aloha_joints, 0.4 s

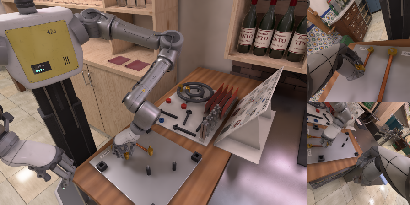R joints 47 65 -50 130 63 -61 22, 564 -177 221, 0 -1 -100, 64 77 0, 38, tips 14 24 134, 25 78 135, 6 78 135, -11 78 131. L joints 66 47 -87 108 105 -48 -62, 493 79 42, 1 0 -100, 52 85 1, 16, tips 16 -34 134, 26 -66 135, 7 -67 135, -11 -46 60. Torso joints 864. Base. Camera 990 -165 676, -63 52 -58, 66 75 -5
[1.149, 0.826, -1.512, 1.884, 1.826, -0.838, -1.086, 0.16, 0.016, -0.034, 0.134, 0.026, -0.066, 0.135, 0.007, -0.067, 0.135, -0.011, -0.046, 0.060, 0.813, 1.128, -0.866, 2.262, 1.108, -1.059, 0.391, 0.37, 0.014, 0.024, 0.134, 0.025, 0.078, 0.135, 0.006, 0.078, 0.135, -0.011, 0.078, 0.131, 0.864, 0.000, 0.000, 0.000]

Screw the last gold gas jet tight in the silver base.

[1.231, 0.597, -1.505, 1.646, 1.964, -1.385, -1.820, 0.01, 0.015, -0.042, 0.132, 0.025, -0.061, 0.134, 0.007, -0.062, 0.133, -0.011, -0.046, 0.060, 0.812, 1.129, -0.865, 2.263, 1.108, -1.058, 0.392, 0.37, 0.014, 0.023, 0.134, 0.025, 0.078, 0.136, 0.006, 0.078, 0.135, -0.011, 0.078, 0.131, 0.864, 0.000, 0.000, -0.001]
